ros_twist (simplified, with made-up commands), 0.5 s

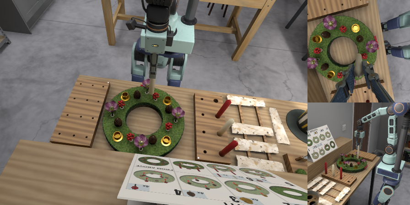R 386 -13 228, 0 1 -100, -100 -3 0, 21. Base. Camera 853 7 716, -56 0 -83, -11 99 7

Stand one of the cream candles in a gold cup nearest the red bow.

twist: {linear: {x: -0.012, y: -0.210, z: -0.041}, angular: {x: 0.01, y: 0.01, z: 0.02}}
gripper: {position: 0.015}
cmd_vel: {linear: {x: 0.000, y: 0.000}, angular: {z: 0.000}}
